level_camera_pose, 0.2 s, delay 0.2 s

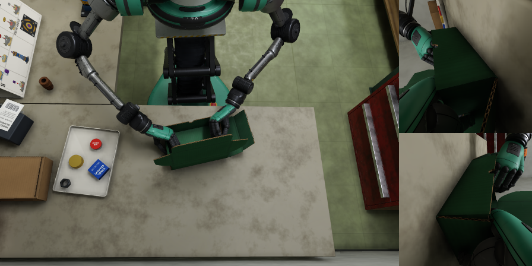R -87 1089 311, 18 73 -66, 97 -4 22, 10, tips 13 38 122, 20 63 124, 3 63 125, -13 62 121, -27 61 109. L 117 1066 353, 15 46 -87, 99 0 17, 0, tips 16 -41 124, 24 -53 126, 4 -52 125, -13 -45 119, -27 -49 109. Base. Camera 1111, 3 94 34, 100 -3 0
R478772328518573434597496522010t500500500i500500500m500500500r500500500l500500500 L529766338515546413599500517000t500500500i500500500m500500500r500500500l500500500 B500500500

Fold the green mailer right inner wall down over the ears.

R478778327519572433597496523006t500499500i500501500m500501500r500501500l500501500 L530771338515551416598500518000t503467482i495519491m501509495r500498503
